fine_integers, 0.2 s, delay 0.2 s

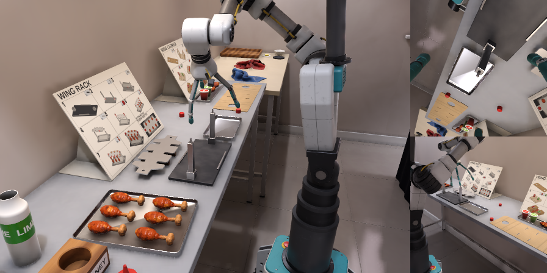R 401 55 1014, 7 -47 -88, 98 19 -2, 175, tips 0 -96 200, 83 49 200, -83 48 200. Base. Camera -52 1040 1399, 39 -81 -43, -90 -43 0
40136,5493,101359,17334,21140,-4697,17490,0,-9629,19957,8345,4851,19978,-8331,4799,19990,0,0,0

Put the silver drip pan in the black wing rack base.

40885,2133,101865,17785,21586,-4113,17490,0,-9601,19965,8332,4855,19985,-8323,4798,19997,-3,1,1
